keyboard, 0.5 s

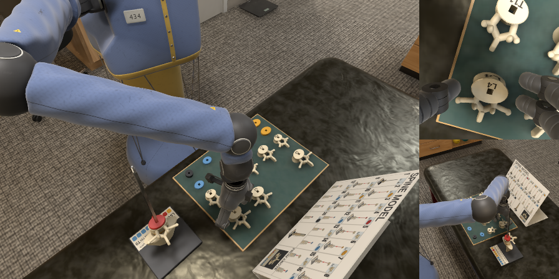R 50 829 364, 1 100 2, 52 -2 86, 68, tips 0 -46 174, 15 45 175, -15 45 175. Base. Camera 1551, -2 79 61, 100 3 0

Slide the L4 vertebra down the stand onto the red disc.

> d1 f14
